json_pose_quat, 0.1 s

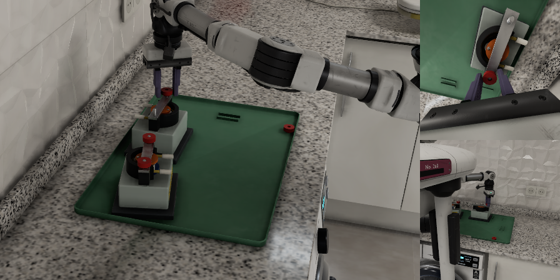R 862 -26 1027, 0 0 -100, 78 62 0, 33. Base. Camera 255 1425 1762, 28 -83 -48, -94 -34 5
{"arm": {"position": [0.862, -0.026, 1.027], "rotation": [0.002, -0.436, -0.900, 0.000], "gripper": 0.033}, "base": [0.000, 0.000, 0.000]}

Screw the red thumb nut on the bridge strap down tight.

{"arm": {"rotation": [0.002, -0.437, -0.900, 0.000], "gripper": 0.000}}
